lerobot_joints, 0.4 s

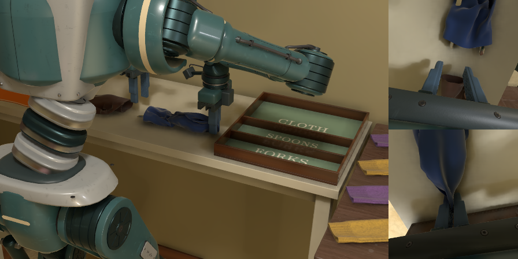R joints 55 50 -80 113 63 -83 -24, 380 -200 19, 0 -1 -100, 100 -6 0, 5. L joints 73 20 -93 95 74 -83 -24, 421 35 52, -1 0 -100, -98 18 1, 36. Torso joints 376. Base. Camera -886 -650 719, 82 33 -46, 38 -93 1
{"right_j1.pos": 54.9, "right_j2.pos": 50.0, "right_j3.pos": -79.6, "right_j4.pos": 113.0, "right_j5.pos": 62.8, "right_j6.pos": -83.5, "right_j7.pos": -24.0, "right_grip.pos": 4, "left_j1.pos": 73.0, "left_j2.pos": 20.5, "left_j3.pos": -93.0, "left_j4.pos": 95.2, "left_j5.pos": 73.9, "left_j6.pos": -82.8, "left_j7.pos": -24.4, "left_grip.pos": 33, "t1.pos": 376.4, "forward.pos": 0.0, "left.pos": 0.0, "turn_left.pos": 0.0}

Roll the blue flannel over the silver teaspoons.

{"right_j1.pos": 54.9, "right_j2.pos": 50.1, "right_j3.pos": -79.6, "right_j4.pos": 113.0, "right_j5.pos": 62.8, "right_j6.pos": -83.5, "right_j7.pos": -23.9, "right_grip.pos": 0, "left_j1.pos": 73.3, "left_j2.pos": 19.3, "left_j3.pos": -93.2, "left_j4.pos": 95.8, "left_j5.pos": 74.0, "left_j6.pos": -82.0, "left_j7.pos": -31.6, "left_grip.pos": 37, "t1.pos": 376.4, "forward.pos": 0.0, "left.pos": 0.1, "turn_left.pos": 0.0}
